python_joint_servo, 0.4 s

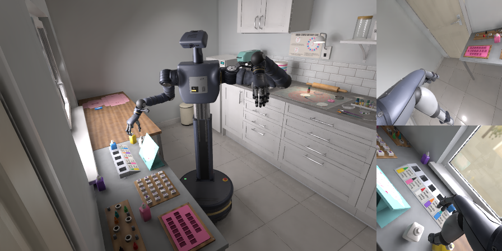R joints -52 7 54 134 38 -60 8, 172 -501 142, 0 -1 -100, 79 -61 1, 67, tips 15 6 125, 24 88 126, 6 87 126, -10 41 66, -21 39 59. L joints 71 70 -36 122 76 -97 42, 465 324 474, 0 0 -100, -100 0 0, 96, tips 15 12 123, 21 -106 124, 4 -106 125, -13 -107 122, -28 -104 102. Torso joints 801. Base. Camera 1537 117 860, -89 -13 -44, -11 99 -7
right.servo_j([-0.916, 0.118, 0.941, 2.331, 0.667, -1.045, 0.143])
right.gripper.move(0.067)
right.move_thumb(0.015, 0.006, 0.125)
right.move_index(0.024, 0.088, 0.126)
right.move_middle(0.006, 0.087, 0.126)
right.move_ring(-0.010, 0.041, 0.066)
right.move_little(-0.021, 0.039, 0.059)
left.servo_j([1.232, 1.230, -0.636, 2.130, 1.318, -1.702, 0.740])
left.gripper.move(0.096)
left.move_thumb(0.015, 0.012, 0.123)
left.move_index(0.021, -0.106, 0.124)
left.move_middle(0.004, -0.106, 0.125)
left.move_ring(-0.013, -0.107, 0.122)
left.move_little(-0.028, -0.104, 0.102)
torso.move(0.801)
base.move(0.000, 0.000, 0.000)

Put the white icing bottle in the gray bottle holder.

right.servo_j([-0.965, 0.018, 0.875, 2.374, 0.658, -0.978, 0.056])
right.move_thumb(0.015, 0.005, 0.124)
right.move_middle(0.006, 0.088, 0.126)
right.move_ring(-0.010, 0.040, 0.066)
right.move_little(-0.021, 0.039, 0.060)
left.servo_j([1.233, 1.229, -0.636, 2.130, 1.319, -1.702, 0.740])
